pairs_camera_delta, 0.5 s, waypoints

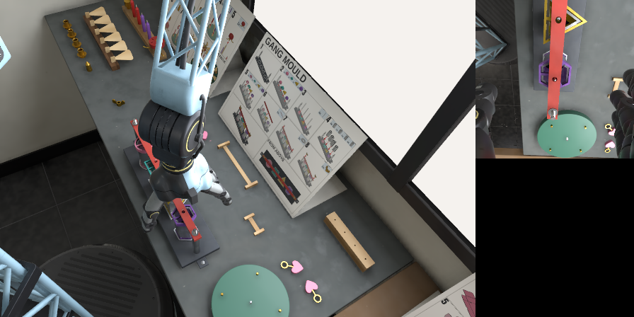R -119 106 825, -5 57 82, 86 -39 33, 147, tips 0 -87 178, 30 92 178, 0 83 180, -30 92 177. Camera 905, 6 -57 -82

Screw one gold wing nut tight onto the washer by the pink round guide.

position x=-8 y=-19 z=-1 rotation rx=+0.0 ry=+0.3 rz=+0.4 grip=-5 thumb thumb_x=+0 thumb_y=+3 thumb_z=-2 index index_x=+0 index_y=-10 index_z=+0 middle middle_x=+0 middle_y=-5 middle_z=-2 ring ring_x=+0 ring_y=-10 ring_z=+1
